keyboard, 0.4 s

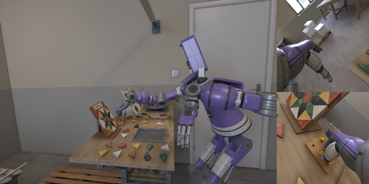R -169 442 1379, 0 100 0, -95 0 -33, 3, tips 15 32 124, 16 58 125, 7 44 67, -10 40 59. L 189 322 681, 0 100 0, 53 0 85, 96, tips 15 12 123, 21 -106 124, 4 -106 125, -13 -107 122. Base. Camera 480, -1 15 99, 100 5 0

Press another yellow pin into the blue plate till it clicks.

R> r12 x3 middle 0 0 -4 ring 0 1 -2
